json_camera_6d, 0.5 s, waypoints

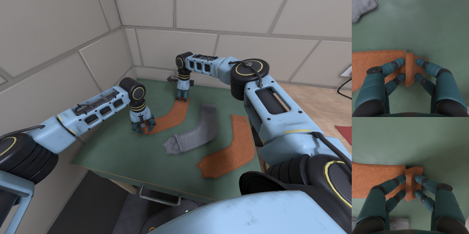R 42 -116 723, 0 65 76, 22 -74 64, 17, tips 19 -16 131, 19 17 131, -19 18 131, -19 -18 131. L -148 50 578, 0 66 76, -94 26 -22, 21, tips 19 18 131, 19 -19 130, -19 -18 130, -19 17 131. Base. Head -24 49. Camera 627, 0 -66 -75
{"right": {"position": [0.042, -0.116, 0.723], "rotation": [-0.976, -0.166, 0.139, 0.216, -0.741, 0.636], "gripper": 0.017, "thumb": [0.019, -0.016, 0.131], "index": [0.019, 0.017, 0.131], "middle": [-0.019, 0.018, 0.131], "ring": [-0.019, -0.018, 0.131]}, "left": {"position": [-0.148, 0.050, 0.578], "rotation": [0.338, 0.711, -0.617, -0.941, 0.255, -0.222], "gripper": 0.021, "thumb": [0.019, 0.018, 0.131], "index": [0.019, -0.019, 0.130], "middle": [-0.019, -0.018, 0.130], "ring": [-0.019, 0.017, 0.131]}, "base": [0.000, 0.000, 0.000], "head": [-0.420, 0.852]}

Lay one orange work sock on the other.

{"right": {"position": [0.041, -0.109, 0.720], "rotation": [-0.976, -0.166, 0.140, 0.217, -0.738, 0.639], "gripper": 0.001, "thumb": [0.019, -0.007, 0.131], "index": [0.019, 0.009, 0.131], "middle": [-0.019, 0.010, 0.131], "ring": [-0.019, -0.018, 0.131]}, "left": {"position": [-0.142, 0.050, 0.582], "rotation": [0.339, 0.709, -0.618, -0.941, 0.257, -0.221], "gripper": 0.016, "thumb": [0.019, 0.010, 0.131], "index": [0.019, -0.021, 0.131], "middle": [-0.019, -0.021, 0.131], "ring": [-0.019, 0.010, 0.131]}, "base": [0.000, 0.000, 0.000], "head": [-0.419, 0.852]}
